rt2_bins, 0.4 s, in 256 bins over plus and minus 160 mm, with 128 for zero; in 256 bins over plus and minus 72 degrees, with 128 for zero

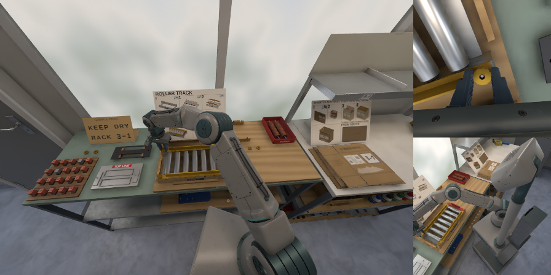R 389 567 90, -1 0 -100, -12 99 0, 23. Base. Head 18 48. Camera -2 175 735, 64 21 -74, 31 -95 0

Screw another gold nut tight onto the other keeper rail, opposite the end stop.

0 128 128 128 128 128 43 210 128 128 128 128 128
